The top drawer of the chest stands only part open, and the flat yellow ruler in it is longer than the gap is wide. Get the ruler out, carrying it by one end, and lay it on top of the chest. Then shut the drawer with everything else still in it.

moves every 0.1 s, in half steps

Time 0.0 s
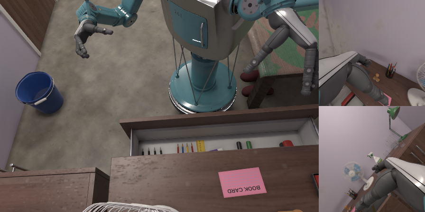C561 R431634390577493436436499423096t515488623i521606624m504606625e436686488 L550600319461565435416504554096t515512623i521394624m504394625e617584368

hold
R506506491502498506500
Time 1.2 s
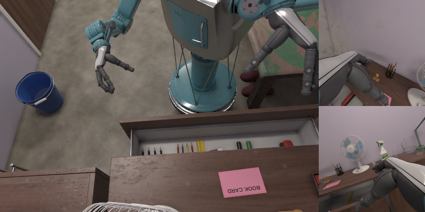C561 R449655365573543447452477415096t515488623i521606624m504606625e433682471 L550600319461565435416504554096t515512623i521394624m504394625e617584368

R539540446508494537500
R541542444508494537500
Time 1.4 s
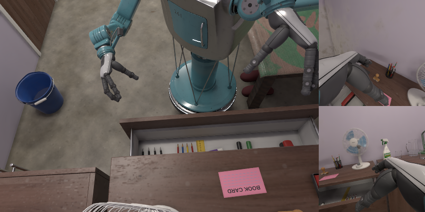C561 R453659360567554450458473414096t515488623i521606624m504606625e433680466 L550600319461565435416504554096t515512623i521394624m504394625e617584368

R542542443508494537500e498478451
R544542445508494537500e485466454
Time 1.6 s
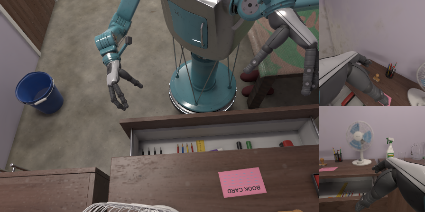C561 R458665354561564453464470412096t515488623i521606624m504606625e433678461 L550600319461565435416504554096t515512623i521394624m504394625e617584368

R542542446509494536500e480458453
R539552448510494533500e481454452
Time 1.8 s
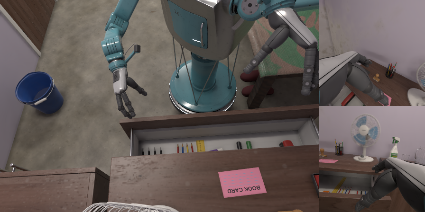C561 R462670348552573457470468410096t515488623i521606624m504606625e431673455 L550600319461565435416504554096t515512623i521394624m504394625e617584368

R534566455512494533500e487454452
R523578468516496528500e501470462
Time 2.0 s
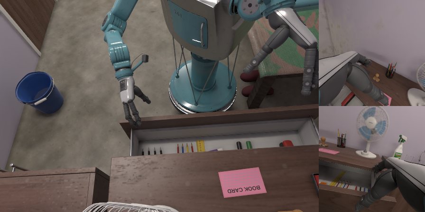C561 R466679342541583463478470407096t515488623i521606624m504606625e429668450 L550600319461565435416504554096t515512623i521394624m504394625e617584368

R514588482520498520500e513486470
R506590495522500516500e507488480
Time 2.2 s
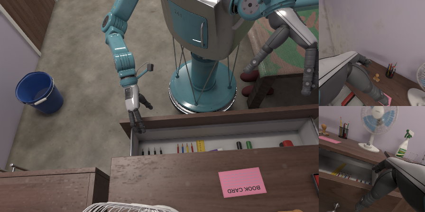C561 R467689341536588470480476405096t515488623i521606624m504606625e431666447 L550600319461565435416504554096t515512623i521394624m504394625e617584368

R502584506521500512500e503492488
R498562521516500508500
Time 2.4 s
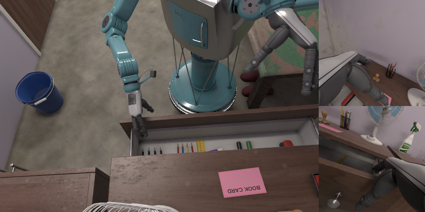C561 R467698342532592476481482404096t515488623i521606624m504606625e431665445 L550600318461565435416504554096t515512623i521394624m504394625e617584368

R499532538508500504500
R498512554
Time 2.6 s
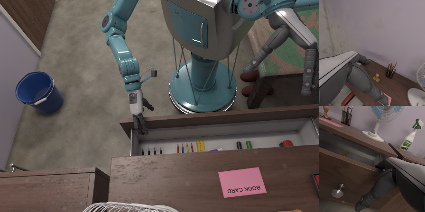C561 R467700347531592478481483403096t515488623i521606624m504606625e430667448 L550600318461565435416504554096t515512623i521394624m504394625e617584368

R498504564
R496506575
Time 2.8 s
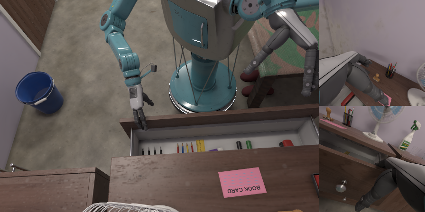C561 R466699352531592477481482403096t515488623i524617619m504606625e427668452 L550600318461566435416504554096t515512623i521394624m504394625e617584368

R497510590i497489505
R497512590i496484507
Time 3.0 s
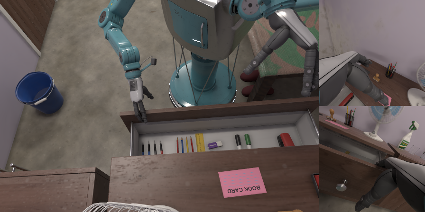C561 R466699361531592478481483403096t515488623i524617619m504607625e424669459 L550600318461565435416504554096t515512623i521394624m504394625e617584368

R496512575i496482507
R497512550i496481507
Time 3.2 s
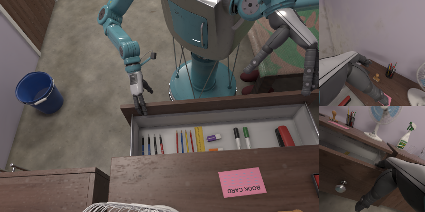C561 R466698367531592477481482403096t515488623i523612622m504607625e422670465 L550600318461565435416504554096t515512623i521394624m504394625e617584368

R499514528i496481506
Ri496484505
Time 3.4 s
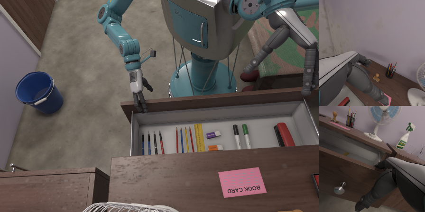C561 R466698368531592476481482404096t515488623i522607624m504607625e422670467 L550600318461565435416504554096t515512623i521394624m504394625e617584368

Ri497486504
Ri497487504
Lm500502500
Li498500500m500519499
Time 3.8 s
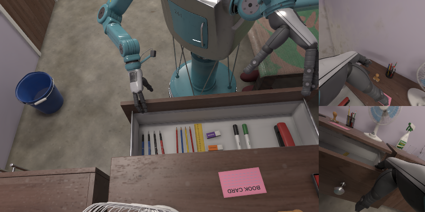C561 R466698368531592476481482404096t515488623i521605624m504607625e422670468 L550600318461565435416504554096t515512623i521394624m504394625e617584368

Li496500500m500544485
Li495500500m501555462
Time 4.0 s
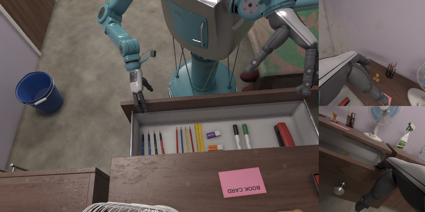C561 R466698368531592476481482404096t515488623i521605624m504607625e422670467 L550600318461565435416504554096t515512623i520394624m504406625e617584368

Lm502541456
Li498500500m502518469
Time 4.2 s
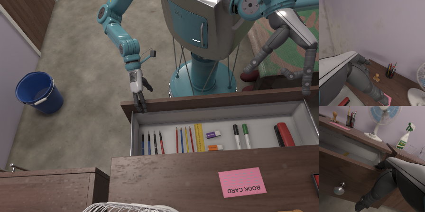C561 R466698368531592476481482404096t515488623i521605624m504607625e421670467 L550600318461565435416504554073t515512623i516395624m505452591e617584368

Ri498488503 Lm501504487
Lm500501494
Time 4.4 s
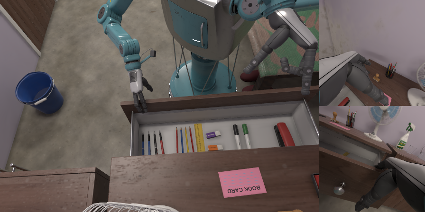C561 R466698368531592476481482404096t515488623i521605624m504607625e421670467 L550600318461565435416504554072t515512623i516395624m506456579e617584368

Lm500500495
Ri498489503
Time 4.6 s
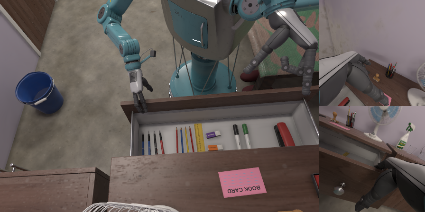C561 R466698368531592476481482404096t515488623i521605625m504607625e421670467 L550600318461565435416504554072t515512623i516395624m506456576e617584368

L502504499501498502500
L505512496505498504500
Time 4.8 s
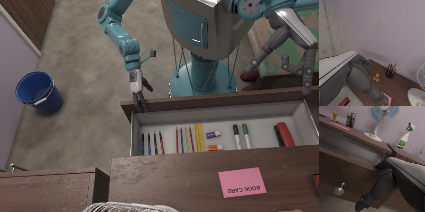C561 R466698368531592476481482404096t515488623i521604625m504607625e421670467 L550600318461565435416504554072t515512623i516395624m506456574e617584368

L508520494509496508500e508516497
Ri498491502 L511526492513494510500e509520496
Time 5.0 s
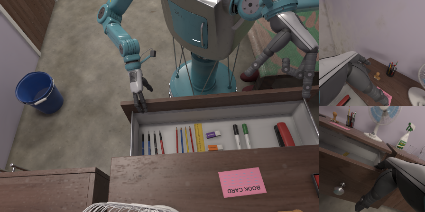C561 R466698368531592476481482404096t515488623i521604625m504607625e421670467 L551603318460566437415500553072t515512623i516395624m506456574e618586367

L511534492517492512500e511526492
L510544490519492516500e510534487
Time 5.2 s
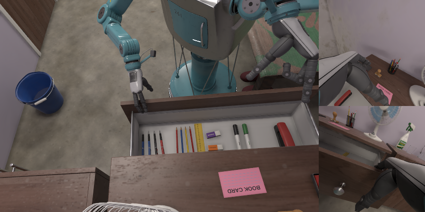C561 R466698368531592476481482404096t515488623i521605624m504607625e421670467 L552605317459568439414495551072t515512623i516395624m506456574e619589366

L509554488523492518500e509540486
L506562491527492520500e510548483
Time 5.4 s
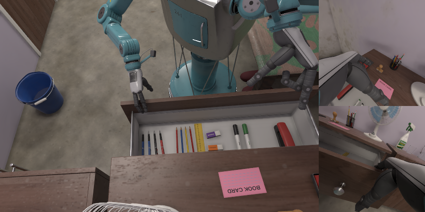C561 R466698368531592476481482404096t515488623i521605624m504607625e421670467 L554612316456570444413483547072t515512623i516395624m506456574e621593365

Ri498491502 L499568496530492520500
L490574497532492519500
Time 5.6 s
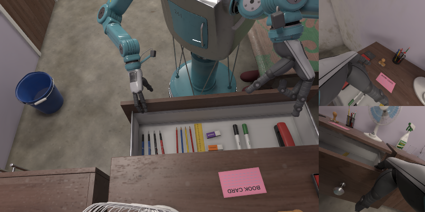C561 R466698368531592476481482404096t515488623i521605624m504607625e421670467 L554620315452572451414471542072t515512623i516395624m506456574e621599363

L481578502534492519500e493552470
L473582508537494520500e490562467
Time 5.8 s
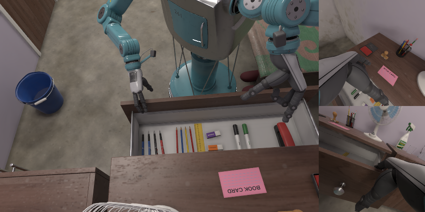C561 R466698368531592476481482404096t515488623i521605624m504607625e421670467 L552628316448574459415460535072t515512623i516395624m506456574e621604360

L462582513538496517500e482560463
L451580522538500514500e473552460
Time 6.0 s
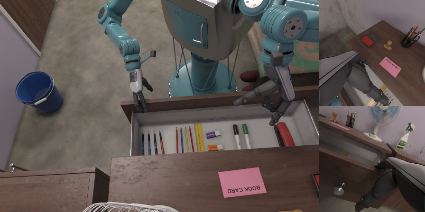C561 R466698368531592476481482404096t515488623i521605624m504607625e421670467 L549635317444575466418451529072t515512623i516395624m506456574e619611356

Ri498492502 L443578530540502510500e466552458
L438574537539502508500e458550454
